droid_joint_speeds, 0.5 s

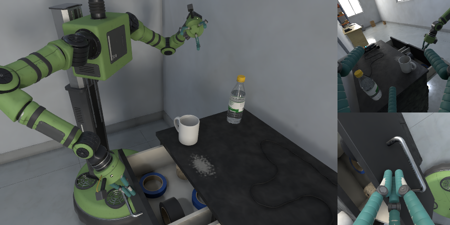R joints 69 98 -108 109 -102 24 60, 380 -460 133, 48 12 -87, -60 -67 -43, 7. L joints 35 45 -9 120 -69 60 -17, 449 93 508, 25 -96 -11, -94 -27 21, 102. Torso joints 673. Camera 668 -919 793, -27 80 -55, 95 32 0

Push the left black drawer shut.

[0.03, -0.45, 0.11, -0.03, -0.44, 0.25, 0.69, 0.91, 0.00, 0.00, 0.00, 0.01, 0.00, 0.00, 0.00, 0.00, 0.000]
